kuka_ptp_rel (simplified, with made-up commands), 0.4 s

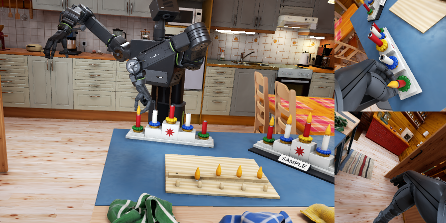R joints -14 128 26 114 101 -54 45, 494 -283 336, 0 0 -100, 100 0 0, 81, tips 13 -10 103, 18 89 104, 3 90 105, -11 90 102, -24 88 86. L joints 117 25 -124 117 110 -74 -161, 404 94 127, 19 -32 -93, 47 -80 37, 12, tips 11 -26 104, 20 -51 105, 4 -50 105, -9 -36 47, -18 -35 42. Torso joints 709. Base. Camera 1519 724 480, -88 -39 -26, -42 91 7

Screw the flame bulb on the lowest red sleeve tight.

R: PTP_REL {A1 -0.10, A2 0.03, A3 0.00, A4 -0.04, A5 -0.03, A6 0.06, A7 0.00}
L: PTP_REL {A1 0.07, A2 -0.31, A3 -0.57, A4 -1.30, A5 3.39, A6 1.74, A7 10.59}
L: GRIP(15.2)
L: SET_thumb({thumb_x -0.7, thumb_y 16.2, thumb_z 5.0})
L: SET_index({index_x 1.7, index_y -9.0, index_z 2.4})
L: SET_middle({middle_x -0.5, middle_y -10.4, middle_z 3.1})
